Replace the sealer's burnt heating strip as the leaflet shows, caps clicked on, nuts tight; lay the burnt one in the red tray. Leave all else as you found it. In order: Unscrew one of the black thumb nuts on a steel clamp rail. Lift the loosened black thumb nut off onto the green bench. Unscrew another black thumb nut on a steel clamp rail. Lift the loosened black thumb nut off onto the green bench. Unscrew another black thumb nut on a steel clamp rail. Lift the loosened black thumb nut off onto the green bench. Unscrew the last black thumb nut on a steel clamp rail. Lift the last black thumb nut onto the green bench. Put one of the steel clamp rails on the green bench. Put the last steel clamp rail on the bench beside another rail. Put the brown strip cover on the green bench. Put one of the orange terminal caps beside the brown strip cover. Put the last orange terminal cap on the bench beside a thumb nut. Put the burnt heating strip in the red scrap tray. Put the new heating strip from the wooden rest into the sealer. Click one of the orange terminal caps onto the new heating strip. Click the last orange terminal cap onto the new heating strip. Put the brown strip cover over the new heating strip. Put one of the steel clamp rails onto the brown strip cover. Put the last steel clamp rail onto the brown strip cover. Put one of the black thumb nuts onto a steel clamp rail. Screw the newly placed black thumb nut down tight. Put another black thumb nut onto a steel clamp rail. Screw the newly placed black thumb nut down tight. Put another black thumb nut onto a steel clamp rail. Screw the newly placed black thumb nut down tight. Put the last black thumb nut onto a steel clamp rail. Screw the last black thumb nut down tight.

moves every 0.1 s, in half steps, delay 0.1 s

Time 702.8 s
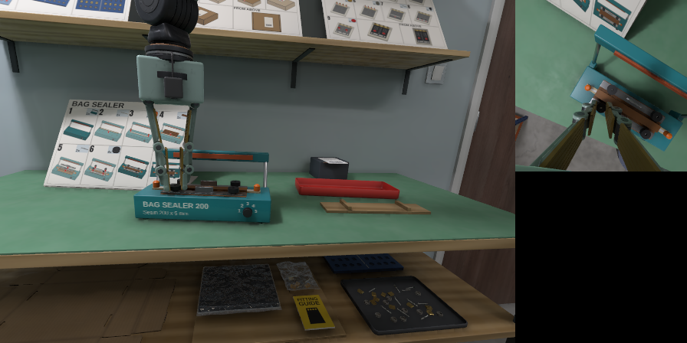C513 R451531380500600501595500532022e527365340

R500500500498580501500
R500500500500580500500
R500500500500580500500
R500500500500580500500
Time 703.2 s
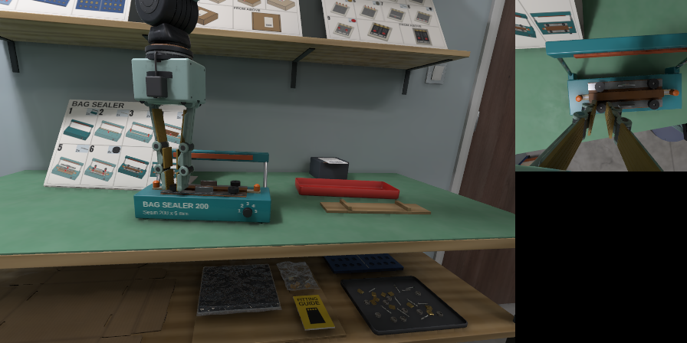C513 R451531380500600500596500473022e527365340

R500500500499580502500
R500500500500580500500
R500500500500578500500
R500500500500578500500
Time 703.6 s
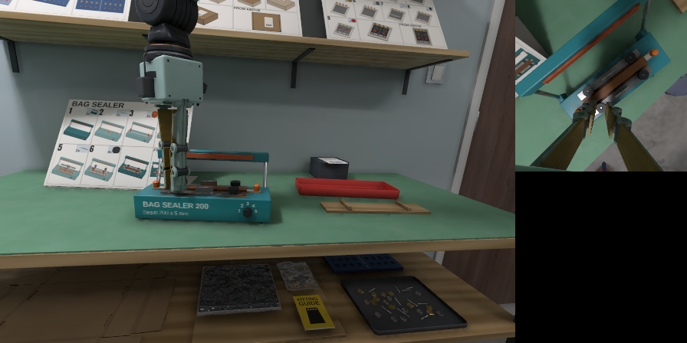C513 R451531380500600500564500423022e527366340

R500500500500580500500
R500500500500578500500
R500500500500552500500
R500500500500520500500
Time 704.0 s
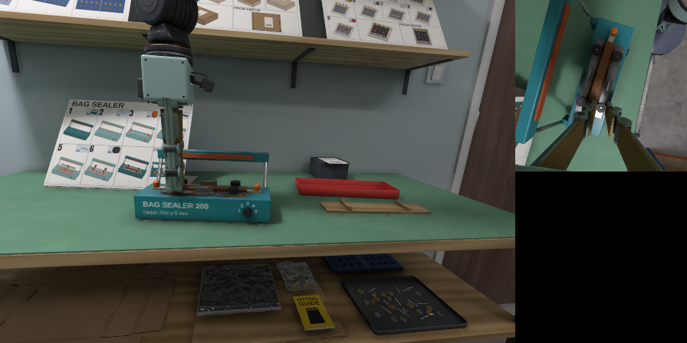C513 R451531380500600500512500401022e527365340

hold
hold
R500500500500500500510
R500500500500500500508
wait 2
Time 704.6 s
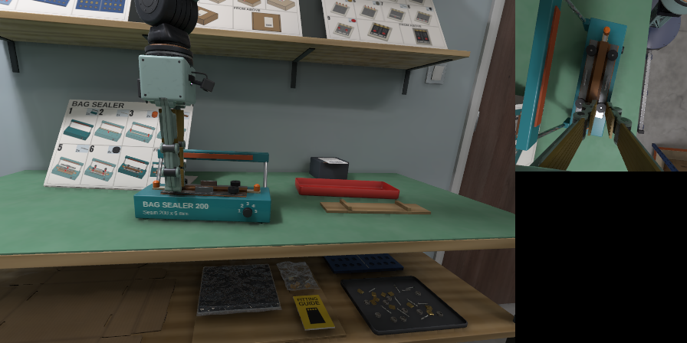C513 R451531380500600500508500400024e527366340

hold
hold
R500500500500488500500
R500500500500456500500
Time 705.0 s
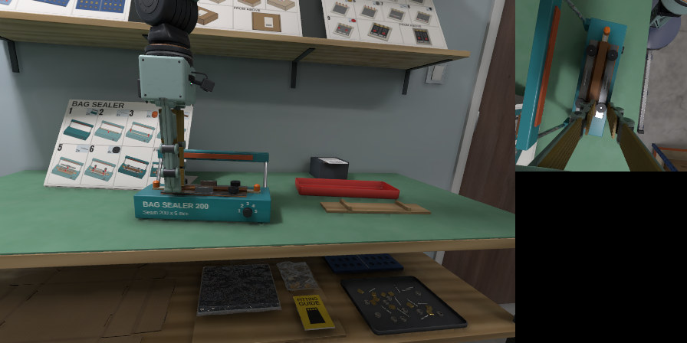C513 R451531380500600500509500400031e527366340

R500500500500430500500
R500500500500420500500
R500500500500420500500
R500500500500422500500
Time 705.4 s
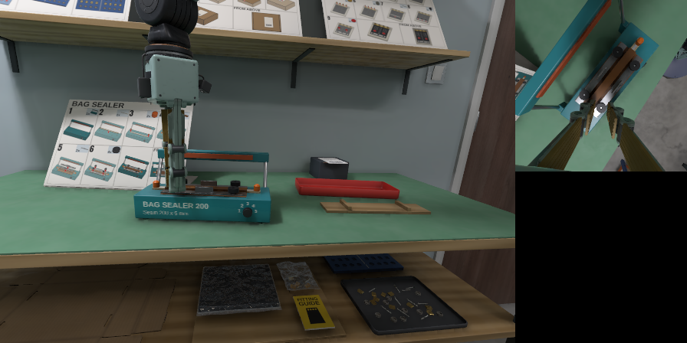C513 R451531380500600500557500418031e527365340

R500498500500420500500
R500498500500420500500
R500500500500422500500
R500502500500422500500
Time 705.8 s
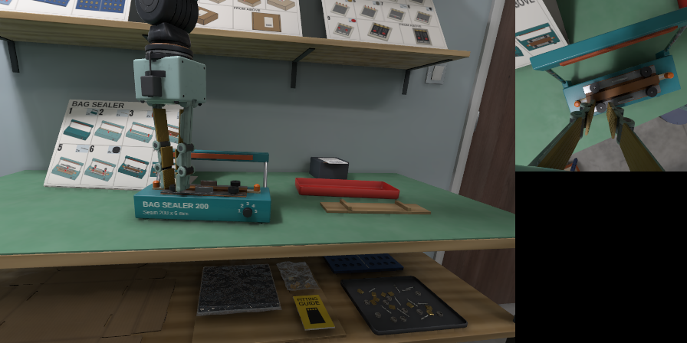C513 R451531380500600500593500464031e527365340

R500500500500420500500
R500500500500420500500
R500500500500422500500
R500500500500422500500
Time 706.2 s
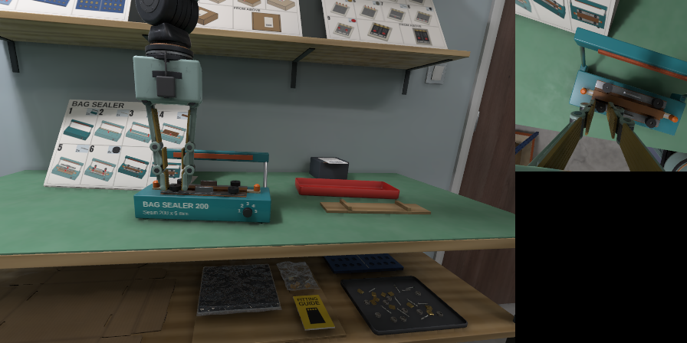C513 R451531380500600500597500524031e527365340

R500500500500420500500
R500500500500420500500
R500500500500420500500
R500500500500422500500
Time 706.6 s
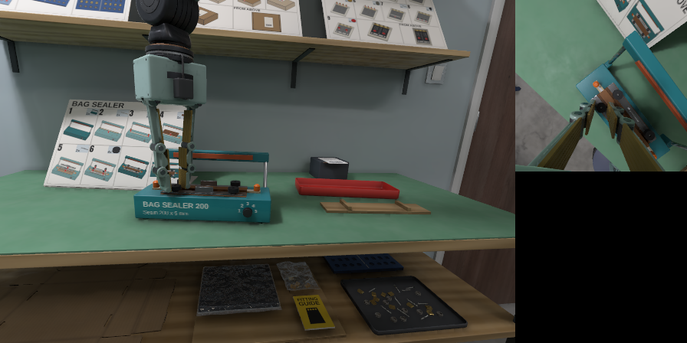C513 R451531380500600500567500575031e527365340

R499500502500422500500
R500500500500420500500
R500500500500420500500
R500500500500420500500
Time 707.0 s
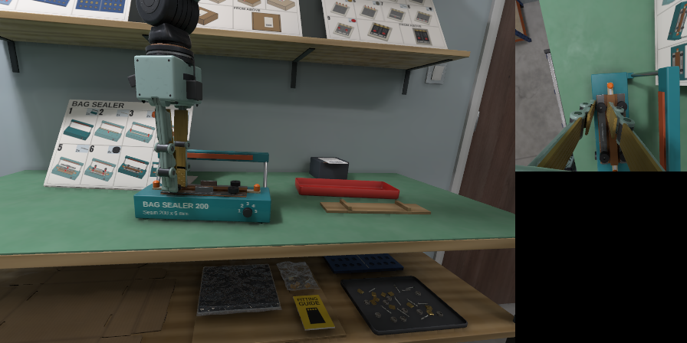C513 R451531380500600500512500599031e527365340

R500500500500420500500
R500500500500422500500
R500500500502422501500
R500500500502422501500
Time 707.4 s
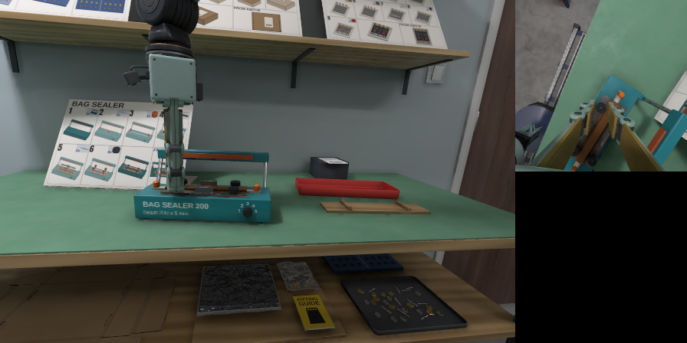C513 R451531380500600500454500589031e527365340

R500498500500420500500
R500500500500420500500
R500500500500420500500
R500500500500422500500
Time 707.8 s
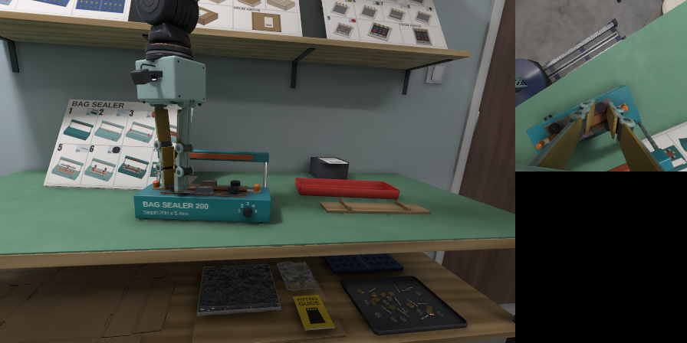C513 R451531380500600500412500547031e527365340

R500500500500422500500
R500500500500428500500
R500500500500456500500
hold
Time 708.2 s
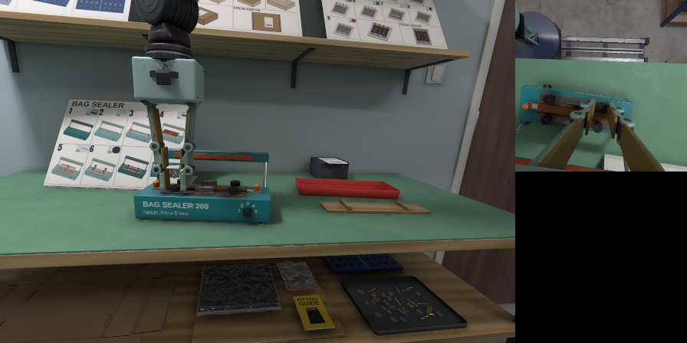C513 R451531380500600500400500494031e527365340

hold
R502500501500502500481
hold
hold
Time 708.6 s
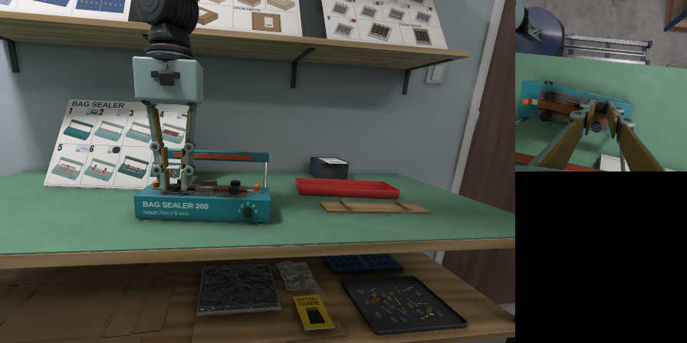C513 R451531380500600500400500492029e527365340

hold
hold
R500500500500522500500
R500500500500556500500
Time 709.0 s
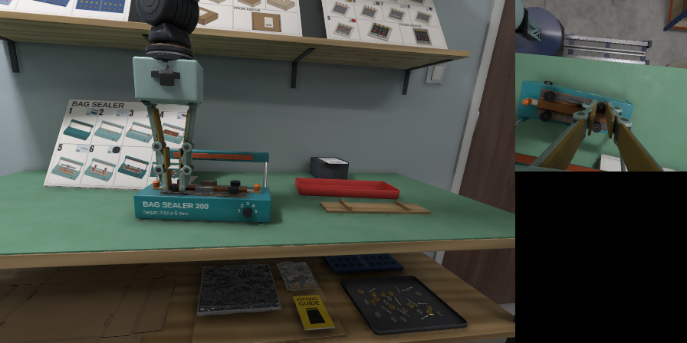C513 R451531380500600500400500494022e527365340

R500500500500576500500
R500500500500582500500
R500500500500582500500
R500500500500582500500
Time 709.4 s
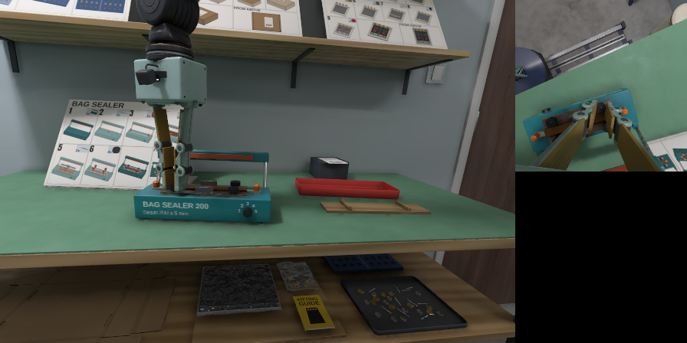C513 R451531380500600500413500549022e527365340

R500500500500582500500
R500498500500582500500
R500500500500582500500
R500500500498582499500
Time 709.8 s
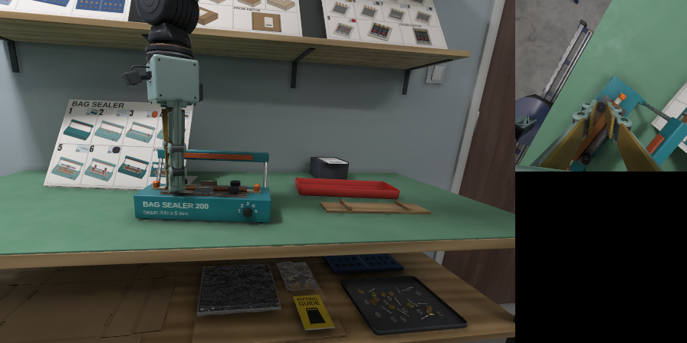C513 R451531380500600500457500590022e527365340

R500500500500582500500
R500500500500582500500
R500498500500582500500
R500498500500582500500
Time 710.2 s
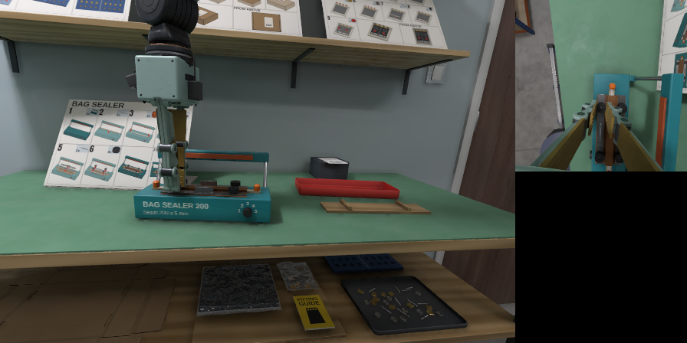C513 R451531380500600500518500598022e527365340

R500498500500582500500
R500498500500582500500
R500498500500582500500
R500498500499582502500
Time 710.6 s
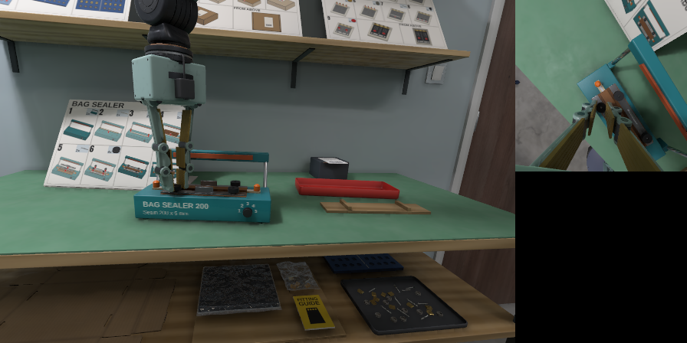C513 R451531380500600500572500569022e527365340

R500498500499582502500
R500498500500582500500
R500498500500582500500
R500498500500582500500
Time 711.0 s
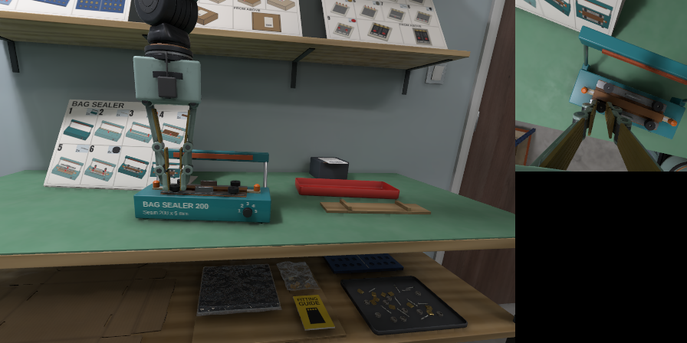C513 R451531380500600500599500514022e527365340

R500498500500582500500
R500498500499582502500
R500498500500582500500
R500498500500582500500
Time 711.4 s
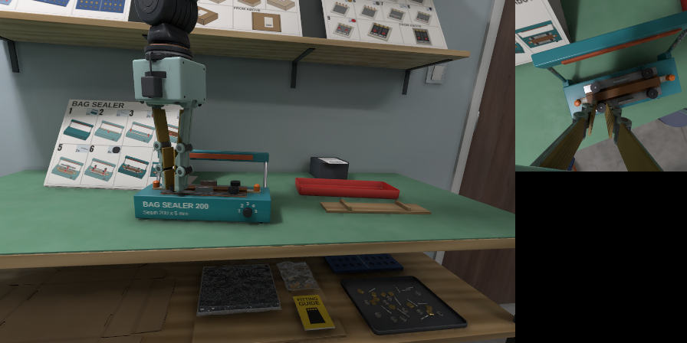C513 R451531380500600500589500454022e527365340

R502498501499582502500
R502498501499582502500
R500498500500582500500
R500498500501584498500
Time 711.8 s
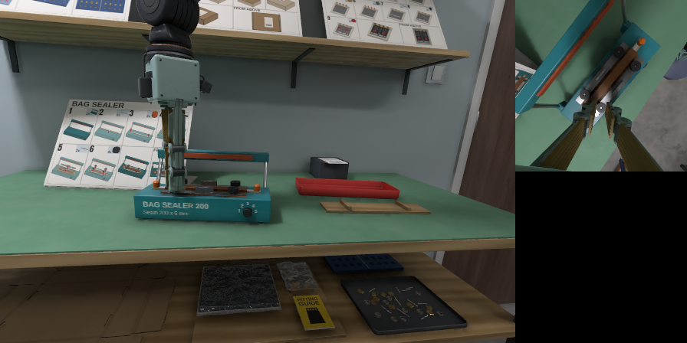C513 R451531380499600500545500411022e527365340

R500498500500584500500
R502500501499568502500
R502500501499536502500
hold
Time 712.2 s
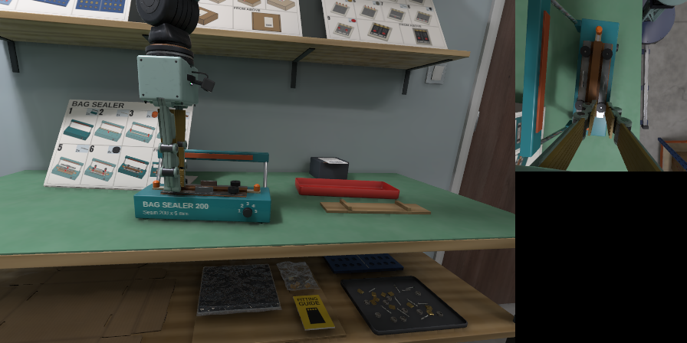C513 R451531380499600500495500400022e527365340

hold
R500498500501504498511
hold
R500498500500502500500
